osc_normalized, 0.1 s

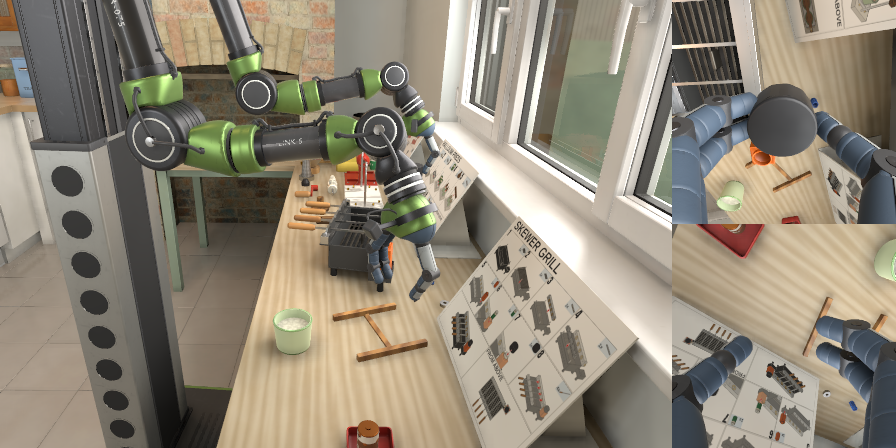R 524 -292 992, -6 5 -100, -72 69 8, 50, tips 0 -34 145, 12 33 146, -12 33 146. L 591 265 1026, 0 0 -100, 96 -29 0, 41, tips 0 30 145, 12 -28 146, -12 -29 146. Base. Camera 466 -954 1371, -6 92 -39, 100 7 1

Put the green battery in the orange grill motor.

[0.024, 0.092, 0.102, 0.002, -0.004, 0.051, 0.20, 0.000, 0.000, 0.000, 0.000, 0.000, 0.000, 0.000, 0.000, 0.000, 0.000, 0.000, 0.000, 0.000, 0.000, 0.000, 0.57, 0.000, 0.000, 0.000, 0.000, 0.000, 0.000, 0.000, 0.000, 0.000, 0.000, 0.000, 0.000]
